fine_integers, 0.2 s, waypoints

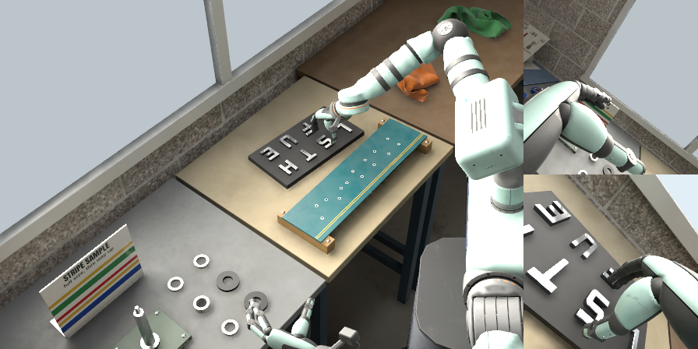R 499 -448 55, 0 0 -100, 82 -57 0, 63, tips 13 2 105, 17 77 105, 3 77 105. L 435 330 371, 28 -95 -16, -96 -28 -3, 81, tips 13 10 103, 18 -89 104, 3 -89 105. Base. Camera 265 885 1292, 22 -66 -72, -97 -24 -7
49878,-44755,5453,-27798,-14600,-4,6274,1304,185,10460,1736,7705,10538,346,7733,10540,43451,32965,37065,15388,-11922,13436,8060,1269,1026,10333,1784,-8897,10429,342,-8946,10526,0,0,0

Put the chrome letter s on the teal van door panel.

49889,-44748,5470,-27814,-14572,-26,6303,1310,164,10457,1731,7728,10535,349,7690,10510,43453,32967,37060,15385,-11921,13437,8060,1267,1024,10334,1784,-8896,10429,342,-8945,10527,2,7,3
